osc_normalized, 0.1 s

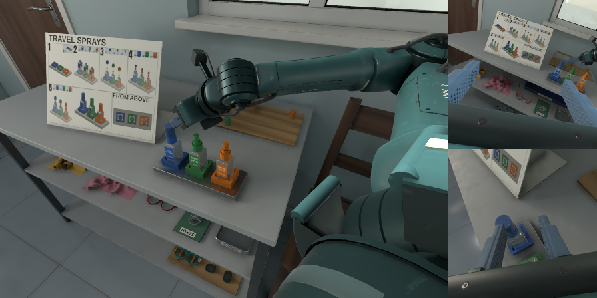R 488 -276 153, 76 7 -64, 9 -100 0, 44. L 342 312 283, 71 -70 -7, -70 -71 3, 110. Base. Head -41 40. Camera 93 -56 430, 58 -50 -64, -66 -75 0

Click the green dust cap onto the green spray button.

[0.017, -0.126, -0.033, -0.006, 0.001, -0.063, 0.20, 0.000, 0.000, 0.000, 0.000, 0.000, 0.000, -1.00, 0.000, 0.000, 0.000, 0.000, 0.000]
